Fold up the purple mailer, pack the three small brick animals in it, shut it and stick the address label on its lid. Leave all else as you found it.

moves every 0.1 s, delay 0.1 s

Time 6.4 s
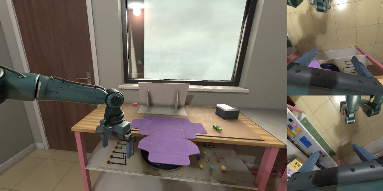C517 R611574241499600500412499548110e623523166 L479590355500600501413500549110e420513314 E529517

hold
B503501503
B512504511
B524509521
B536514531
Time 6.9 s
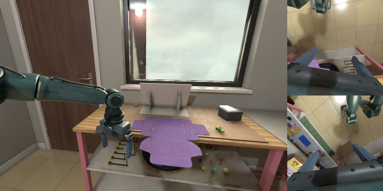C516 R611574241499600501412499548110e622523165 L480590355500600501413500549110e420513313 E529517

B545518540
B552521546
B556522550
B558523552
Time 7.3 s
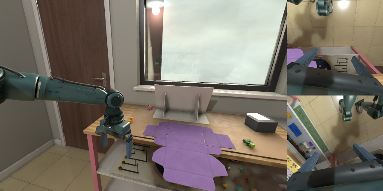C517 R611574241499600500412499548110e621523161 L479590355500600501413500549110e421513312 E529517

B557523552
B555523550
B550521545
B543517538
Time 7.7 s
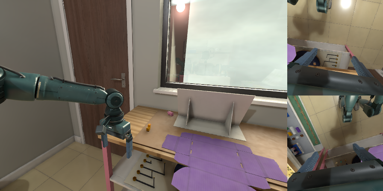C517 R611574241499600500413499548110e621523161 L479590355500600500413500549110e421513312 E529517

B533513530
B522508520
B510504509
hold
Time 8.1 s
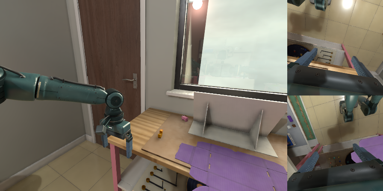C517 R611574241499600500413499548110e623523165 L480590354500600500413500549110e420513313 E529517

hold
hold
hold
hold
hold
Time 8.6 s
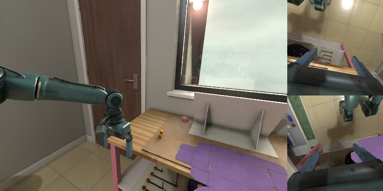C517 R611574241499600500413499548110e623523166 L480590355500600501413500549110e420513314 E529517

E488512
E461539
E429570
E407592
E404595
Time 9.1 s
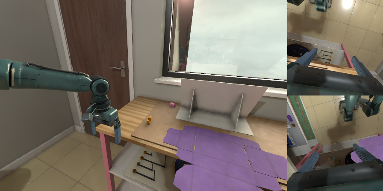C522 R609572250499600500409499540110e628521177 L468588352500600501409500541110e412511306 E524522

E423577
hold
hold
hold
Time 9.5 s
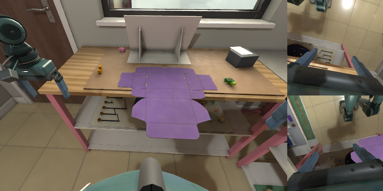C543 R593563289499600500400499504110e637512228 L424579331500600501400500505110e389502268 E503543

hold
hold
hold
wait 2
B504504499
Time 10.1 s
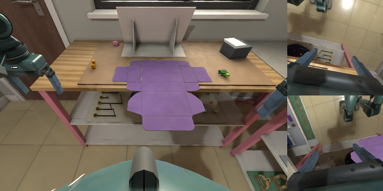C546 R590562293499600500400499499110e637511234 L419578328500600501400500501110e387501263 E500546

B510509497
B516515495
B521520494
B526524492
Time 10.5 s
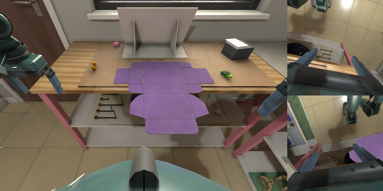C546 R590562293499600500400499499110e638511233 L419578328500600501400500501110e388501262 E500546

B530528491
B533530490
B536533489
B538535489
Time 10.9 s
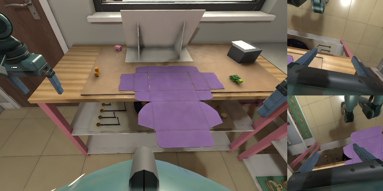C546 R590562293499600500400499499110e638511233 L419578328500600501400500501110e389501261 E500546

B539536489
B538535489
B537534489
B536533489
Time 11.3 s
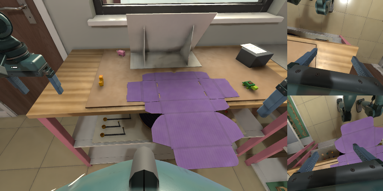C546 R590562293499600500400499499110e638511233 L419578328500600501400500501110e389501261 E500546

B533530490
B530527491
B525524493
B521520494
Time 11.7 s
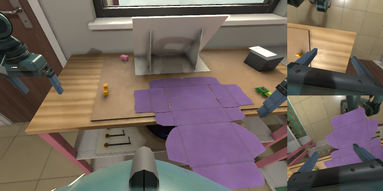C546 R590562293499600500400499499110e638511233 L419578328500600501400500501110e388501261 E500546

B515514495
B510509497
hold
hold
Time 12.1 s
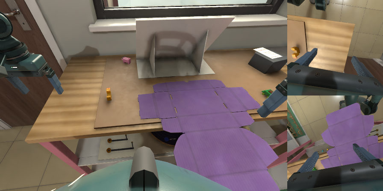C546 R590562293499600500400499499110e637511234 L419578328500600500400500501110e387501263 E500546

hold
hold
hold
hold
hold
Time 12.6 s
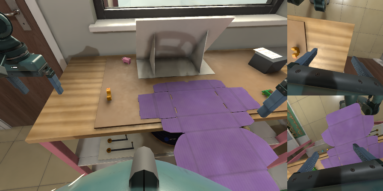C546 R590562293499600500400499499110e637511234 L419578328500600501400500501110e387501263 E500546

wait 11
L499500500
L496499499
L493498498501501500500
L491497497501502500500e497500492
L489497496501502499500e497499491
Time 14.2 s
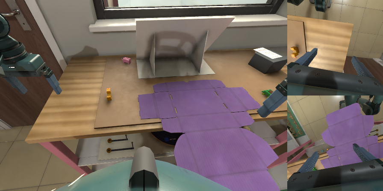C546 R590562293499600500400499499110e637511234 L418577328500600501400500501110e386502262 E500546

L486497496501502499500e495500488
L484497495501503499500e494502487
L484497494501503499500e493503485
L483497492502504499500e492504483
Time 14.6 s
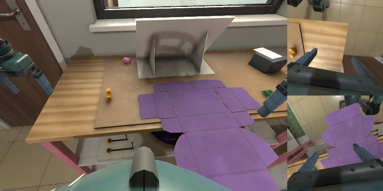C546 R590562293499600500400499499110e637511234 L412576326501600503400501505110e384502257 E500546

L482498491502505498500e491506481
L483499490502506497500e491508481
L484501490502507497500e491510480
L485503489502508496500e491513481
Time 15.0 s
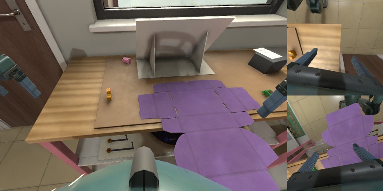C546 R590562293499600500400499499110e637511234 L404575322505600505401504512110e380505249 E500546

L488505489502509496500e491515481
L491506490503510495500e491518482
L494508491503512494500e491521483
L498510492504513494500e492523486
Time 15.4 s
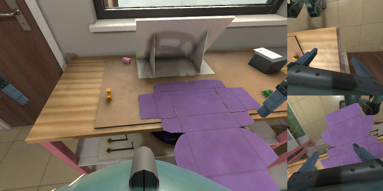C546 R590562293499600500400499499110e637511234 L399577318512599508404510526110e376512240 E500546

L503512493504515494500e493523489
L508512495505517493500e494524492
L512513498505518493500e495526497
L517513500506520493500e496527501
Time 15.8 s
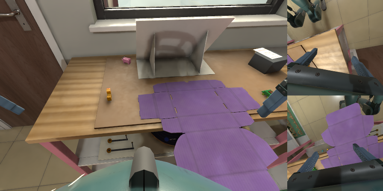C546 R590562293499600500400499499110e637511234 L400582315525596510414517548110e373522235 E500546

L522512502507522493500e496530504
L526510504508523493500e497527508
L530508506509525494500
L533506508510527495500e501524517
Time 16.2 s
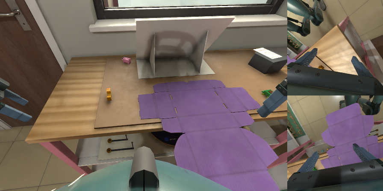C546 R590562293499600500400499499110e637511234 L408587315536593510433519571110e372534237 E500546

L534504509510528495500e502523521
L536502508510529496500e503516524
L537499508511529498500e505510527
L537496508512529499500e506507527
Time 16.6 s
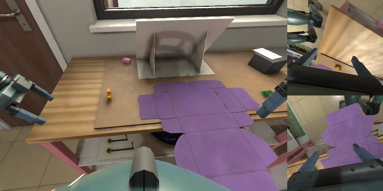C546 R590562293499600500400499499110e637511234 L425590319548588505474509596110e373544246 E500546

L536496506512530499500e507504527
L534495505512530500500e508499528
L531493505512530502500e510495530
L528492504512529503500e511491529
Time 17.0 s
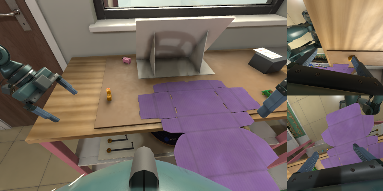C546 R590562293499600500400499499110e637511234 L441587322549587498520491598110e376545258 E500546

L525492502511528504500e511486527
L522492501510527505500e512485526
L519492501510527506500e511483524
Re500499500 L515492501510525507500e512480520
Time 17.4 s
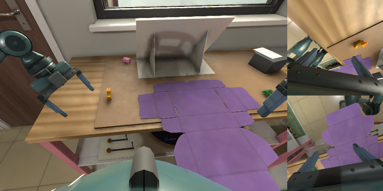C546 R590562293499600500400499499110e637511234 L451584323543590493556480581110e381540270 E500546

L511493501509523507500e512477517
L509493501508522508500e512477515
L506492502507520508500e512477513
L503492502506519508500e512477511
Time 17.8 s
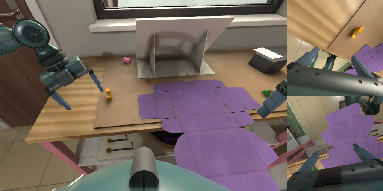C546 R590562293499600500400499499110e636511234 L458580324528596493586479547110e386530278 E500546

L500493502505516508500e510479508
L499494502505514508500e509482506
L499494502504513508500e509482505
L498494502503512507500e508482503
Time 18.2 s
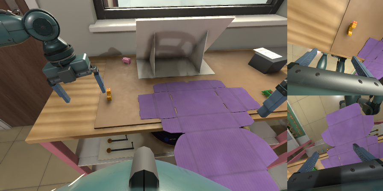C546 R590562293499600500400499499110e637511234 L458578324516599495596486524110e390522282 E500546

L497494502503510506500e507483501
L497495501503508505500e505487500
L497496501502506504500e505491501
L497497501501504504500e504492501
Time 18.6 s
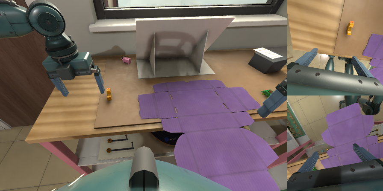C546 R590562293499600500400499499110e637511234 L457575325504600499600496505110e393514283 E500546

L498499501501503503500
hold
L500499500500501500500
hold
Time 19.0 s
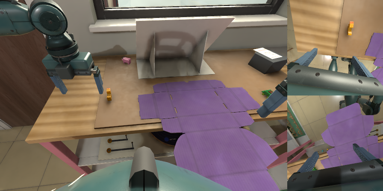C546 R590562293499600500400499499110e637511234 L456575326500600500600500501110e394513283 E500546

L500500500
hold
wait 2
R501501500500501501500
R501502501500502502500
